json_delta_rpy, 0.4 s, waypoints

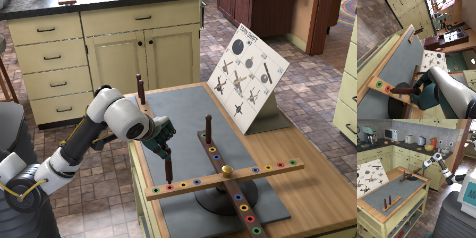R 590 -258 201, 49 -5 -87, 12 99 0, 5, tips 16 31 124, 16 57 126, 7 45 63, -10 43 56, -22 42 51. Base. Camera 503 -1069 841, 12 83 -55, 98 -17 -3

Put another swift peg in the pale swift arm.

{"arm": {"position": {"x": -0.8, "y": -2.9, "z": 0.2}, "rotation": {"roll": 0.0, "pitch": 0.0, "yaw": -0.1}, "grip": 0.00, "thumb": {"thumb_x": 0.0, "thumb_y": 7.0, "thumb_z": -2.0}, "index": {"index_x": 1.1, "index_y": -7.5, "index_z": -2.3}, "middle": {"middle_x": -0.1, "middle_y": -0.9, "middle_z": -0.5}, "ring": {"ring_x": -0.2, "ring_y": -0.5, "ring_z": -0.7}, "little": {"little_x": 1.0, "little_y": -1.0, "little_z": 1.0}}}
